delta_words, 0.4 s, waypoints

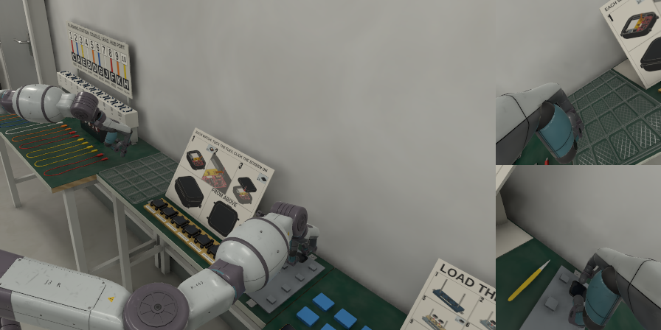R 233 823 893, 6 100 -4, 70 -1 71, 15, tips 24 33 133, 26 82 135, 9 54 85. L -466 752 1381, 0 100 0, -71 0 -71, 0, tips 30 -54 100, 26 -60 154, 8 -54 93. Base. Camera 868, 4 49 87, 100 -8 0

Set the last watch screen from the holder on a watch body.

R left 154 up 1 near 6 cw 1 tipleft 2 close 15t500502499i500496499m500500500 L right 0 tipaway 0t500500500i501500500m500500500 B500500500
